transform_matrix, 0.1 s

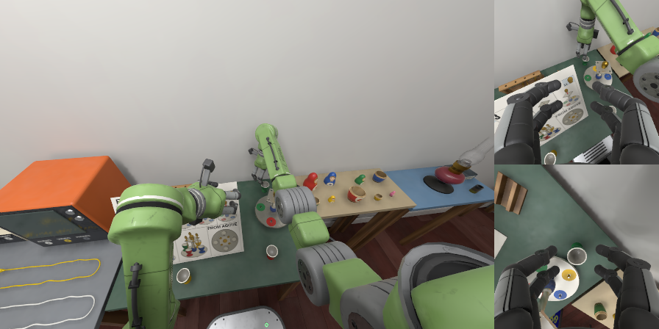R 658 -180 904, 0 0 -100, 68 -73 0, 58, tips 18 -37 146, 18 37 146, -18 37 146, -18 -37 146. L 402 11 1139, 61 -35 -71, -50 -87 0, 46, tips 18 31 146, 18 -32 146, -18 -31 147, -18 31 146. Base. Camera 115 -13 1522, 71 -11 -69, -16 -99 0
right matrix: 0.729 0.684 -0.001 0.658 0.684 -0.729 -0.003 -0.180 -0.003 0.002 -1.000 0.904; gripper: 0.058; thumb: 0.018 -0.037 0.146; index: 0.018 0.037 0.146; middle: -0.018 0.037 0.146; ring: -0.018 -0.037 0.146
left matrix: 0.613 -0.497 0.614 0.402 -0.355 -0.868 -0.348 0.011 0.706 -0.004 -0.708 1.139; gripper: 0.046; thumb: 0.018 0.031 0.146; index: 0.018 -0.032 0.146; middle: -0.018 -0.031 0.147; ring: -0.018 0.031 0.146
base: 0.000 0.000 0.000

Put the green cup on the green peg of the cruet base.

right middle: -0.018 0.037 0.147
left matrix: 0.612 -0.499 0.614 0.402 -0.357 -0.867 -0.348 0.011 0.706 -0.007 -0.709 1.139
